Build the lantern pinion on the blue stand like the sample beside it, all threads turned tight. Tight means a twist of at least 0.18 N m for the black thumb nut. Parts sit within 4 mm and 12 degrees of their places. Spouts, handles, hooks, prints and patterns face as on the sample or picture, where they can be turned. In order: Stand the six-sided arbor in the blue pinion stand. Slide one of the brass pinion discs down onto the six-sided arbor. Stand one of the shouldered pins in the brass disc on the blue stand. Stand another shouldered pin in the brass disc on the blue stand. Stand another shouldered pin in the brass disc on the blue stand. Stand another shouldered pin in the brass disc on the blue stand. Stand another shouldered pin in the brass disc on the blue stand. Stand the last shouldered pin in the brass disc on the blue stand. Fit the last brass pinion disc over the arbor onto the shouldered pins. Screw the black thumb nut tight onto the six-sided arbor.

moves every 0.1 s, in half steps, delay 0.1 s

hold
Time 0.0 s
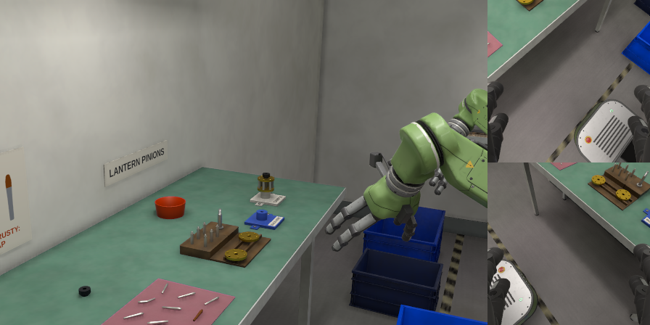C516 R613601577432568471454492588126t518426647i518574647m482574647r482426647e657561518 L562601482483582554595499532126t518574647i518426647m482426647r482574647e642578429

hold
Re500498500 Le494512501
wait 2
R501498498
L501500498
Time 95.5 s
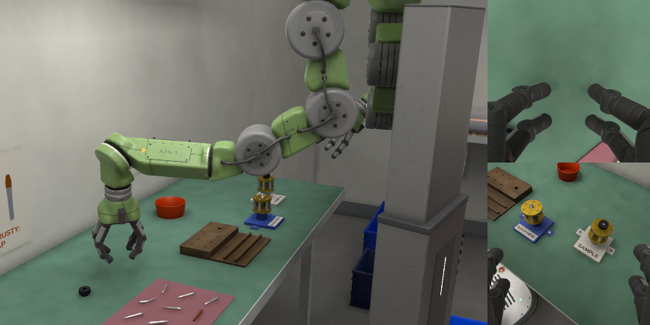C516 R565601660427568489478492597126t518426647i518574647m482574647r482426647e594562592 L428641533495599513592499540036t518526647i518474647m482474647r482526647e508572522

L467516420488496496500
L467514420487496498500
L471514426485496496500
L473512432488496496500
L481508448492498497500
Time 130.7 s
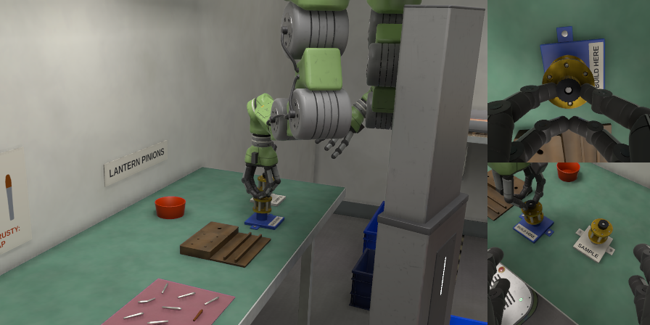C516 R565601661427568489478492597126t518426647i518574647m482574647r482426647e593562592 L514631623500600500567500425019t518517646i518482646m482494642r482507642e530561548

L494498515500622500500
L498498516500622500500
L504500515498622499500
L506500515498622499500
L510498513501622498500
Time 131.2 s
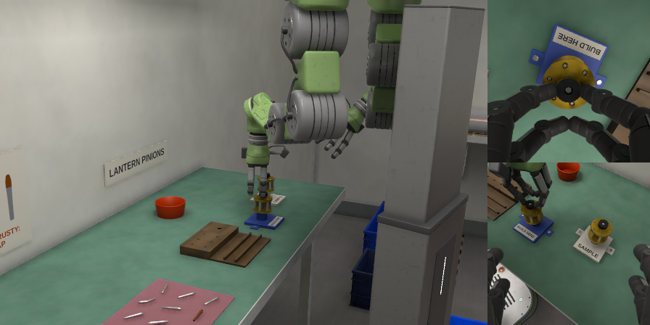C516 R565601661427568489478492597126t518426647i518574647m482574647r482426647e593562592 L513631628500600499464499407019t518517646i518482646m482494642r482507642e529564553

L514498511501622498500
L517498508500622500500
L519500504500622500500
L520498500500622500500
L521498496500622500500
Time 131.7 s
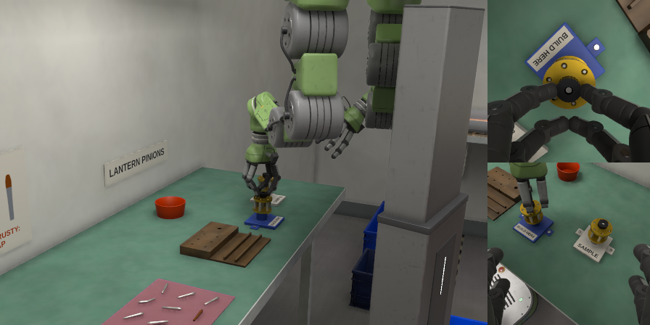C516 R566601661427568489478492597126t518426647i518574647m482574647r482426647e593562592 L516631631500600500402500479019t518517646i518482646m482494642r482507642e530567555

L520498493500622500500
L518500489500622500500
L515498484500620500500
L513498482498620499500
L509498482498622499500
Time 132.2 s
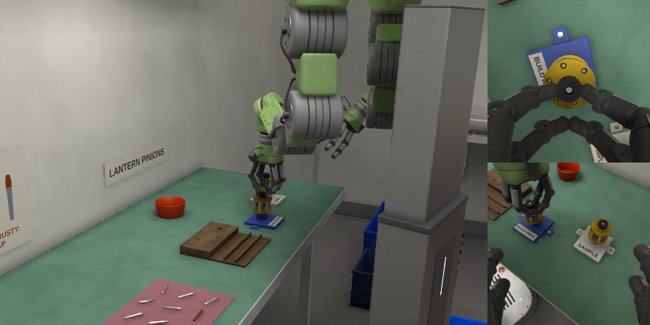C516 R566601661427568489478492597126t518426647i518574647m482574647r482426647e594562592 L521631629500600500437500578019t518518646i518483646m482494642r482507642e532571552

L504498481500622500500
L503498480500612500500t500495498i500508497m500502499r500498499
L499498482500598500500t500501500i500500501m500499500r500501500
L497498488500566500500i500499500
L498498493500530500500t500501500i500498500m500498500r500502500
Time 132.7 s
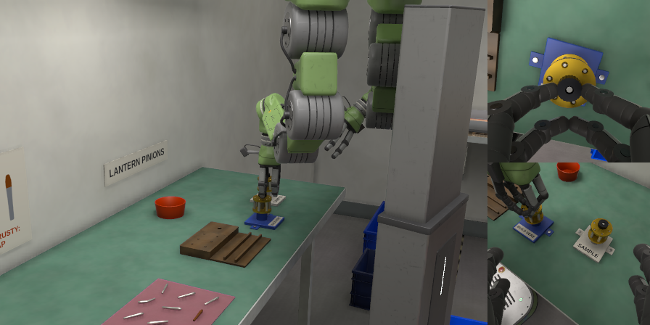C516 R566601661427568489478492597126t518426647i518574647m482574647r482426647e594562592 L522631625500600500530500595022t519519646i518482647m482493642r482508643e532575549

Lt500501500i500498499m500498500r500502500
Lt500503499i500497499m500496500r500503500
Lt500506500i500495500m500488502r500511502
Lt500505500m500487503r500512503
Lt500501500m500488503r500511503
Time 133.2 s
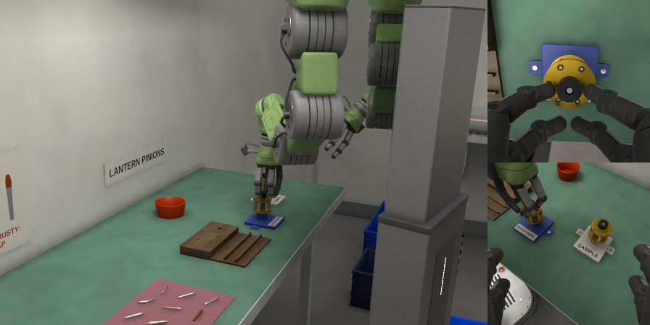C516 R565601661427568489478492597126t518426647i518574647m482574647r482426647e594562592 L521631625500600500537500593032t519525646i518477646m482484644r482517644e532575549

L502498501500480500500t500499500m500493502r500507502
L504498505500448500500m500496501r500504501
L503498510502418501500m500497501
L499498514502400501500
L496500515500390500500
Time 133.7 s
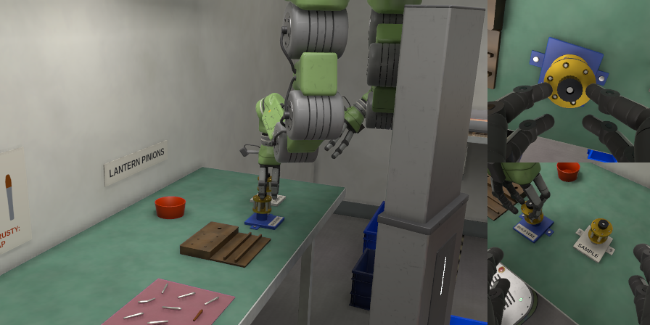C516 R565601661427568489478492597126t518426647i518574647m482574647r482426647e593562592 L522631626500600500495500600032t519524646i518476646m482476646r482523646e532573551

L494498515500386500500
L490500510500386500500
L487498510502384501500
L485498506502384501500
L485498504500386500500
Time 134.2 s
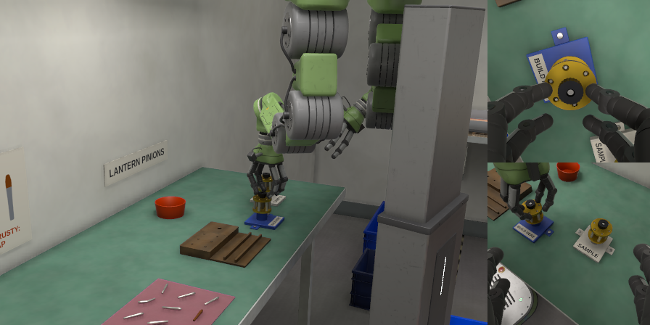C516 R565601661427568489478492597126t518426647i518574647m482574647r482426647e594562592 L519631631500600500407500537032t519524646i518475646m482476646r482524646e531568554

L484498498500386500500
L484498495500386500500
L484500491500386500500
L486498489502386501500
L487498488502386501500
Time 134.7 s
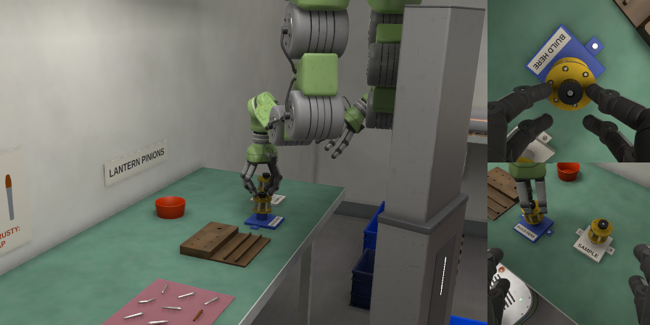C516 R565601661427568489478492597126t518426647i518574647m482574647r482426647e594562592 L515631630500600500421500439032t519524646i518475646m482476646r482524646e530564554

L489500484500386500500
L493498482500394500500
L498498483500408500500
L498498489500438500500
L499500494500472500500
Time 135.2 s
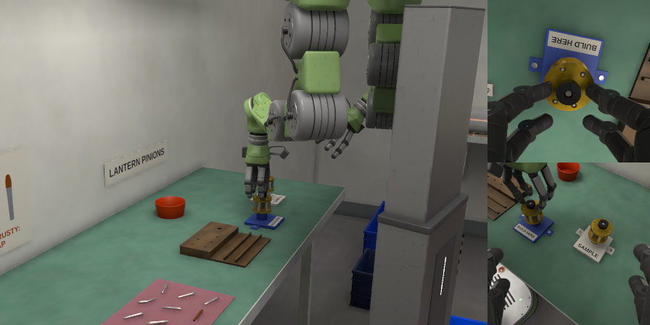C516 R565601661427568489478492597126t518426647i518574647m482574647r482426647e594562592 L513631627500600500491500400032t519524646i518475646m482476646r482524646e529561551

hold
hold
L501498498500500500500
L500498497
L498498499t500498500i500502500m500502500r500498500
Lt500496500i500505500m500504500r500496500
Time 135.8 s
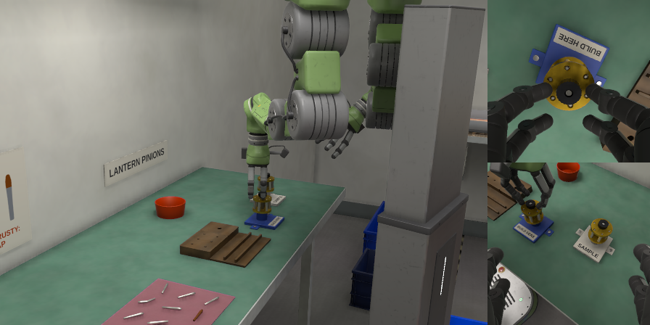C516 R565601661427568489478492597126t518426647i518574647m482574647r482426647e594562592 L513631627500600500498500400032t519524646i518476646m482476646r482523646e529561552

hold
Lt500496500i500505500m500504500r500496500
Lt500496500i500505500m500504500r500496500
Lt500496500i500505500m500504500
Lt500501500i500501500m500504500r500496500
